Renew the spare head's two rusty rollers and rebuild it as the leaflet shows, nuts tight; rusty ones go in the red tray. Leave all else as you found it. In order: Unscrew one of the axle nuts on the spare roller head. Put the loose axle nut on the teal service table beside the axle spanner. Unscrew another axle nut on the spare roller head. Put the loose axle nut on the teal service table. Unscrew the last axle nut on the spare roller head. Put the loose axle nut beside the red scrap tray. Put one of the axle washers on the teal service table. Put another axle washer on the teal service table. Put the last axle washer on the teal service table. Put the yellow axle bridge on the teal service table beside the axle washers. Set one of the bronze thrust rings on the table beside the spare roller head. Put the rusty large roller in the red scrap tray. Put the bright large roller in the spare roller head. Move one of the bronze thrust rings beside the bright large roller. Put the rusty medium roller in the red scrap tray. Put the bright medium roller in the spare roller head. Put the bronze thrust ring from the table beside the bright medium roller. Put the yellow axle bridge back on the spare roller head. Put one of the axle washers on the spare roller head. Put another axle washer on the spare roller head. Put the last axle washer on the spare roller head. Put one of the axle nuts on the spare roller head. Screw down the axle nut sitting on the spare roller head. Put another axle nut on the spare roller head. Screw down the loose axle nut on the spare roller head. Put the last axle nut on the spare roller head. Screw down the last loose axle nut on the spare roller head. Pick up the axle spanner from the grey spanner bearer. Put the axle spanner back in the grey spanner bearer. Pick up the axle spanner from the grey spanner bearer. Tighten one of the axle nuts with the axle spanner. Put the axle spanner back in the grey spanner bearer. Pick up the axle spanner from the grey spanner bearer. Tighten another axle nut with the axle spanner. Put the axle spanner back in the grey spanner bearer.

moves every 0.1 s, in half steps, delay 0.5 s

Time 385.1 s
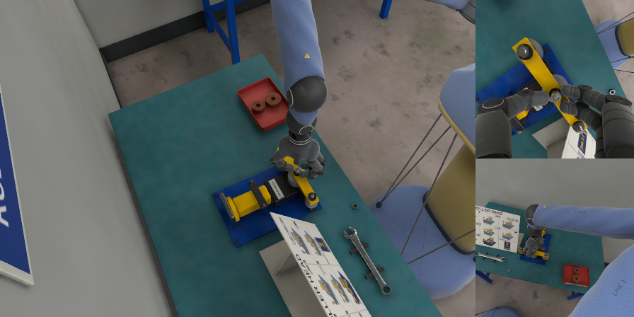C559 R521766396501600500600499495017t500479658i515519660m485519660e514629491

R505498497500408500500
R504498499500408500500e503486494
R504498499500408500500
R504496499500408502500e505486495
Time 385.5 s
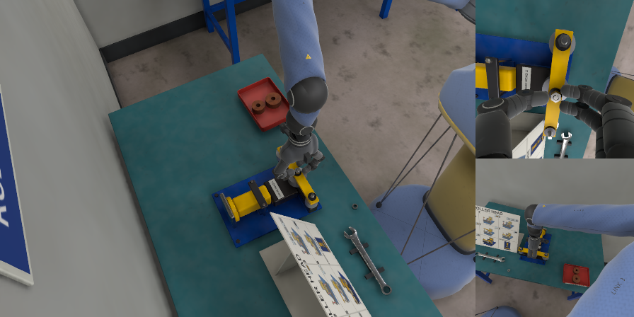C559 R521766395500600500579500561017t500479658i515519660m485519660e515626489

R504496499500408500500
R504496499500408500500e505486495
R504498501500408500500
R504498501500408500500e505484495
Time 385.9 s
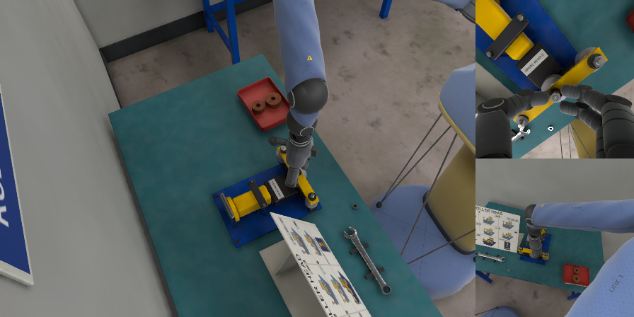C559 R522766395500600500519500598017t500479658i515519660m485519660e516622486

R504498499500412500500t500502500i500498500m500498500
R504498499500440500500t500505500i500495500m500495500
R504496499500474500500e496516513
R502496498500492500500t500504500i500495500m500495500e492524521
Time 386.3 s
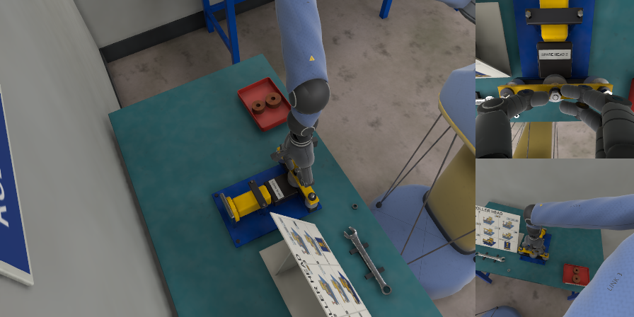C559 R522766395500600500451500587017t500479658i515519660m485519660e517618484

R502498500500496500500t500503500i500495500m500495500e491528519
R502498498500496500500t500498500i500495500m500495500e491528517
Rt500498500i500495500m500495500e491530517
R502500498500526500500i500495500m500495500e490540523
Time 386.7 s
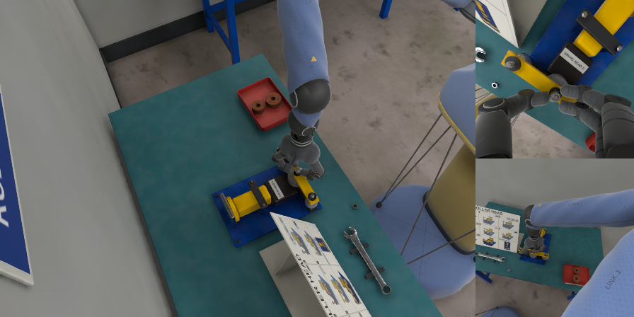C559 R522766395500600500413500549012t500482658i515516660m485516660e518617483

R502498498500560500500t500503499i500499499m500499499
R503498496500580500500t500505498i500499498m500498498
R503500496500590500500t500506498
R500498498500592502500t500506498i500497499m500495498
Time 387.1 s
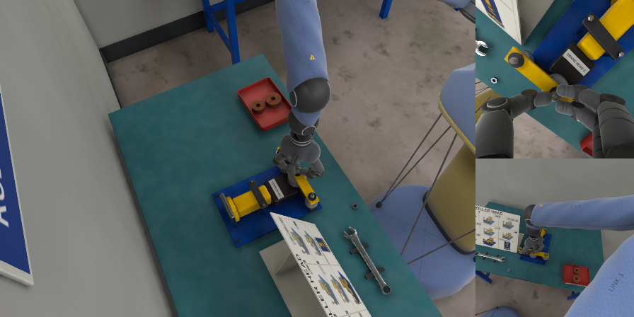C559 R522766395500600500411500546005t500483659i515511660m485511660e516622487

R500498498502592500500i500496499e495516507
R500498498500592500500t500506497m500494497
R500500498500592500500t500506497i500495498m500493496
R500500500500592500500t500507497m500492496e497520506
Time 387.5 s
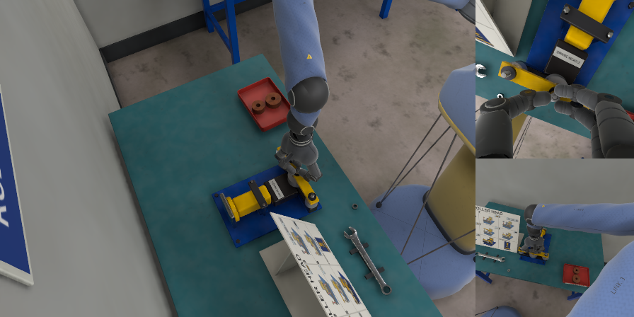C559 R522766395500600500442500581004t500484658i515509659m485511660e515628490

R500500500500592500500
R500500500500592500500t500507496i500494497m500492495
R500500500500592500500e498518510
R500500500500592500500
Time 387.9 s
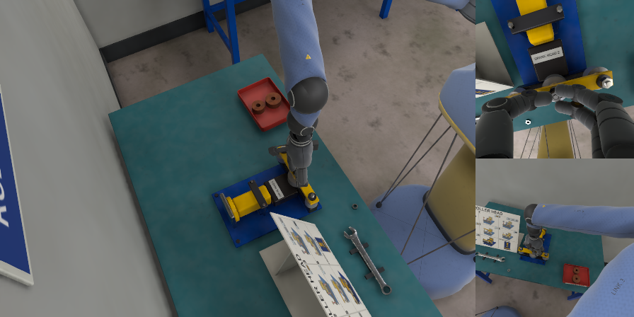C559 R522766395500600500509500600003t500485658i515509660m485511661e514632492

R500500500502594500500
R502500500502592500500e497508504
R502500500500588500500e502494502
R502500500500588500500
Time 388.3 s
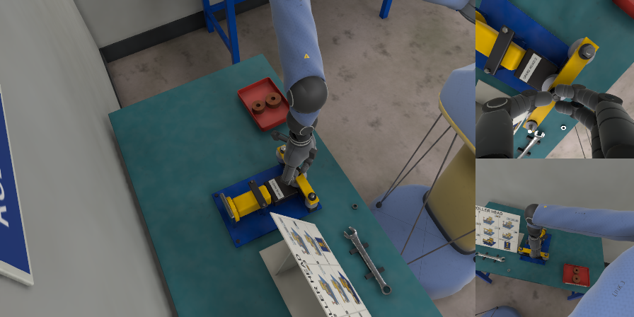C559 R521766395500600500572500570003t500485658i515509660m485511661e513635493

R502500500500592500500e499516508
R502500500500592500500
R502500500500592500500e499518508
R504500501500592500500
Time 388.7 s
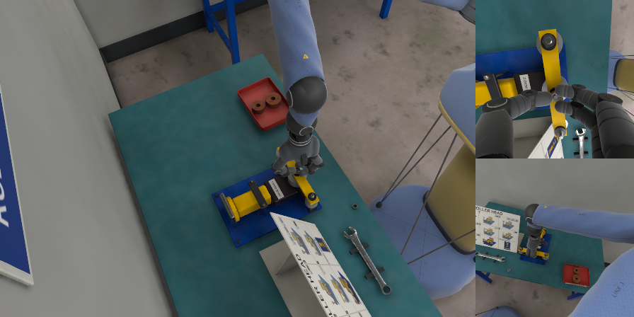C559 R521766396500600500600500506003t500485658i515509660m485511661e513636493

R504500499500592500500e499516508
R504500499500592500500
R504500499500592500500
R504500499500592500500e499516506
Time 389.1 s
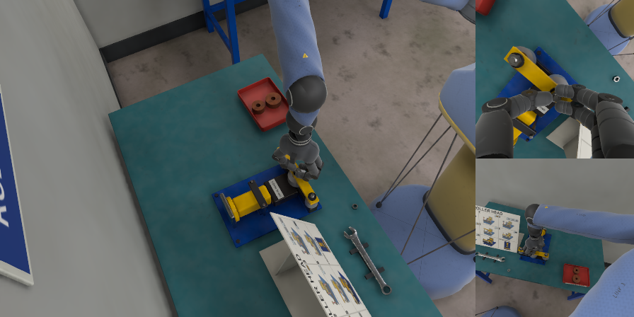C559 R522766396500600500580499440003t500485658i515509660m485511661e513639495

R504500499500592500500
R502500498500594500500
R503500496500594500500e497516504
R503500496500592500500
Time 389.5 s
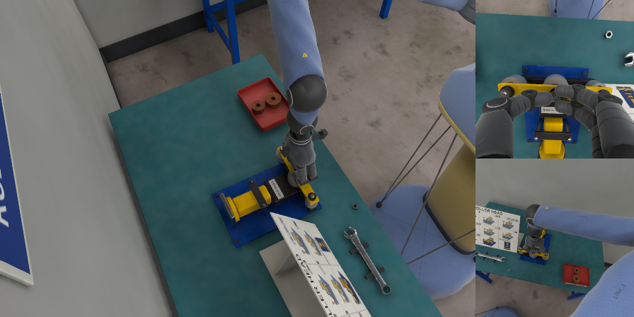C559 R522766396500600500522500402003t500485658i515509660m485511661e512642496

R503500496500592500500e499514506
R503500496500574500500t500504498i500497498m500495497
R502500498500538500500t500501500i500499500m500499500e502494500
R502500498500514500500t500499500i500501500m500502500e503480496
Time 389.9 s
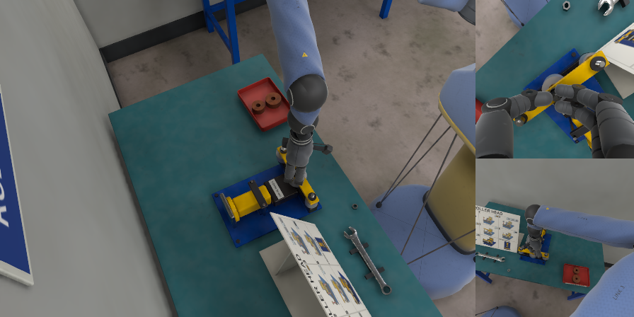C559 R522766396500600500452500412003t500485658i515509660m485511661e512645497

Rt500497500i500503500m500503500e503480494
R502500498500502500500t500496500i500505500m500505500
Rt500493500i500509500m500507500
Rt500495500
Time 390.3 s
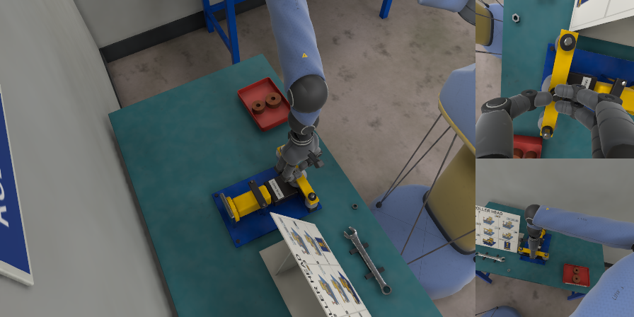C559 R522766396500600500411500454003t500484658i515509660m485511661e512645497

Rt500499500
hold
R502496498500482500500e502494500
R502496498500444500500
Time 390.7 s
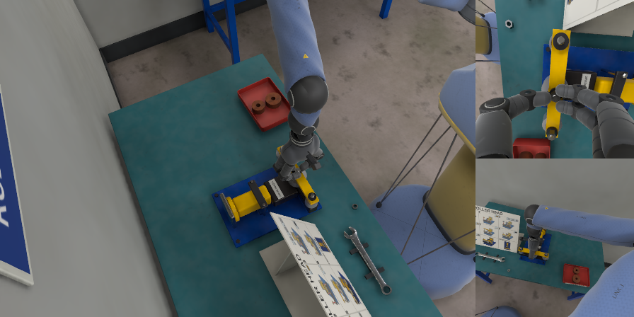C559 R522767396500600500409500458010t500481658i515512660m485514661e512642496

R502496500500418500500e502492498
R504498501500410500500
R502498500500408502500e504488501
R502498500500408502500
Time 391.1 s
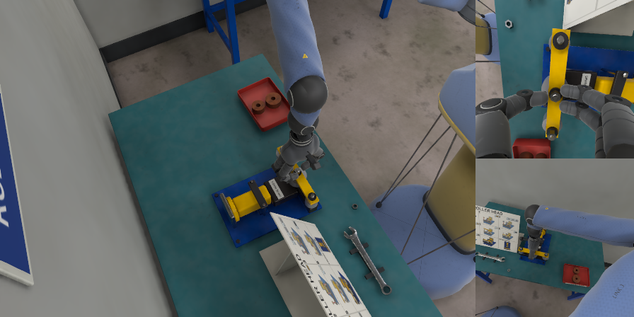C559 R522766396500600500410500456018t500479658i515518660m485519661e512641495

R502496500500408500500e504488503
R502496500500408500500
R500496498500408500500
R500498498502408500500e501488494
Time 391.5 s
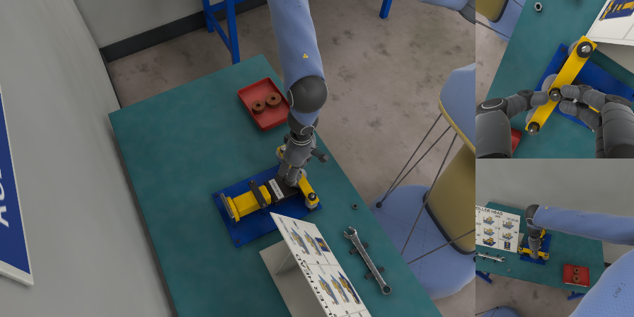C559 R522766396500600500452500413017t500479658i515519660m485519661e513639495

R500498498502408502500
R502496498500408502500e505484497
R502496498500408500500
R500496498500408500500
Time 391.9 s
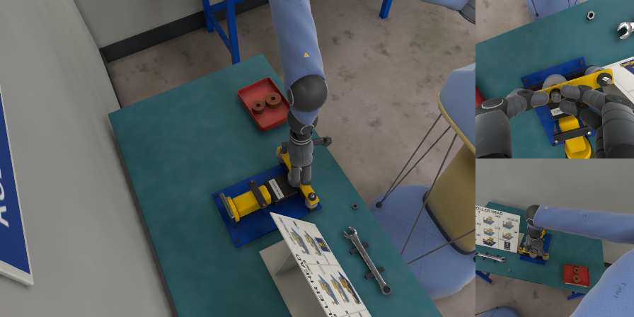C559 R522766396500600499521499402017t500479658i515519660m485519661e513636494

R500498498500408500500e503488496
R502498498500408500500
R503496496500408500500e503486494
R503496496500410500500
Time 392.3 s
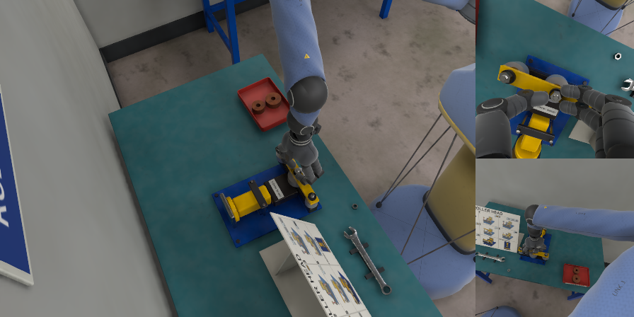C559 R521766396500600500580500439017t500479658i515519660m485519661e514632492

R503496496500408500500e503486494
R504498499500408500500
R502498498500408502500e503486494
R502498498500408502500
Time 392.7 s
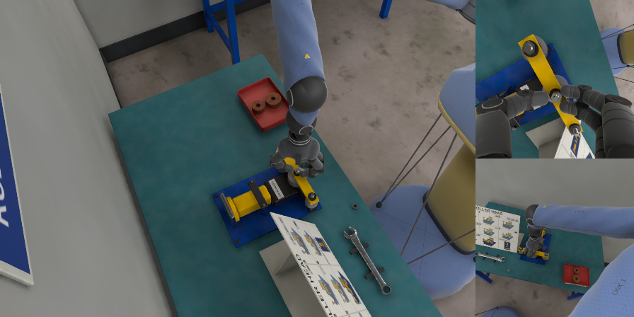C559 R521766396500600500600500506017t500479658i515519660m485519661e515629490

R504496499500410500500e505484495
R507496497500408500500
R505496497500408500500
R504498499500408500500e503486494
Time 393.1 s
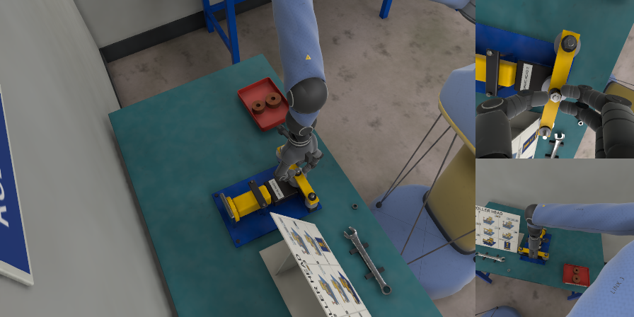C559 R521766395501600500572499570017t500479658i515519660m485519661e515625488

R504498501500408500500
R504498499500410500500e505486495
R504498499500410500500
R504496499500408500500e505484495
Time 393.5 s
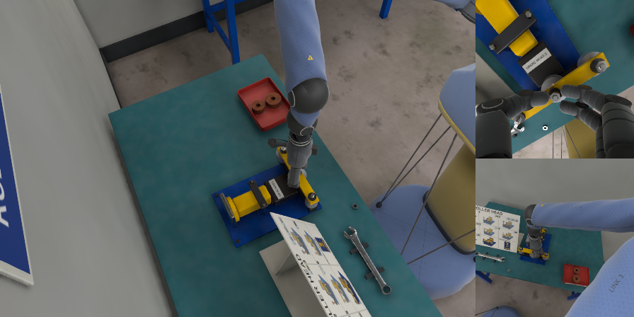C559 R522766395500600500509500600017t500479658i515519660m485519661e516621486

R504496501500424500500t500506500i500496500m500494499
R504496501500460500500e498508510
R502498498500488500500t500506500i500496500e493522517
R502498498500496500500t500504500i500495500m500495500e491528519
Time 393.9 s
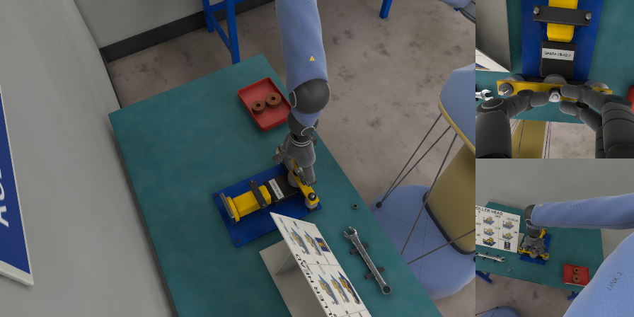C559 R522766395500600500442500582017t500479658i515519660m485519661e518617483

R502498498500496500500t500498500m500495500e491528517
R502498498500496500500t500498500i500495500e491528517
R502498498500514500500i500495500m500495500e490538523
R502498498500546500500
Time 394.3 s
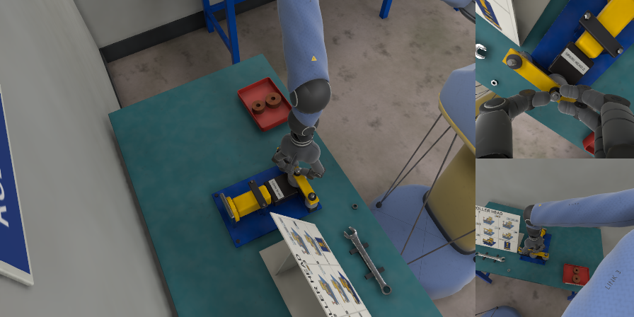C559 R522766395500600500412500548009t500484658i515516660m485514660e518617484

R500498498500572500500t500502499i500500499m500499499
R503498496502586500500t500505497i500499498m500497497
R503498496502592500500t500508496i500497497m500495496
R501498496500594502500
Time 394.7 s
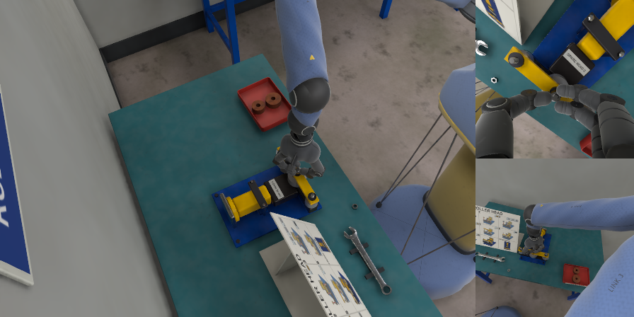C559 R522766395500600500412500547005t500483659i515511660m485510660e516623488

R500498498500592502500t500507497i500495498m500493496e496518511
R500498500500592500500m500492496
R500498500500592500500e497520508
R500498500500592500500
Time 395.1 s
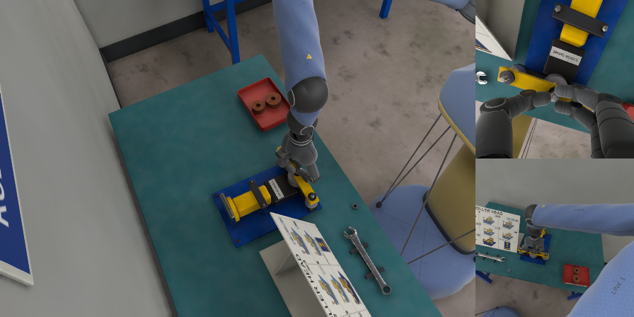C559 R522766395501600500451500587004t500484658i515510659m485510661e514628489

R500498500500592500500e498518510
R500498500500592500500
R500498500500594500500e498516510
R500498500500594500500
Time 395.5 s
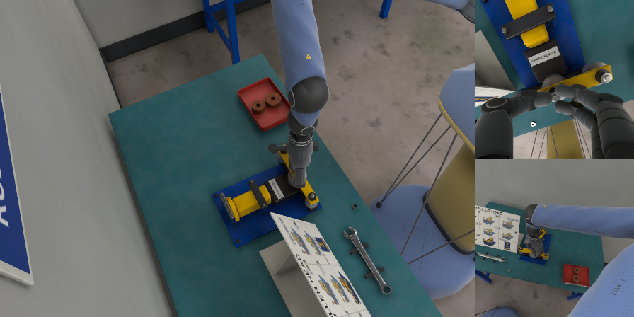C559 R522766395500600500520500598003t500484658i515510660m485510661e514632491

R500498500500592500500
R502498502500590500500e501502504
R502498502502588500500
R502498500502590500500e499504506
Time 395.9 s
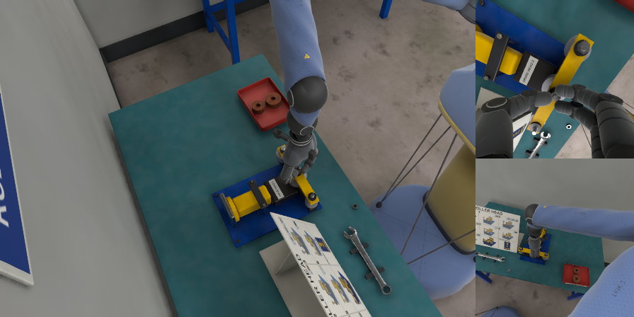C559 R522766395500600500579500561003t500484658i515510660m485510661e513635493

R502498500500592500500
R504498501500592500500
R504498501500592500500e498516510
R504498501500592500500
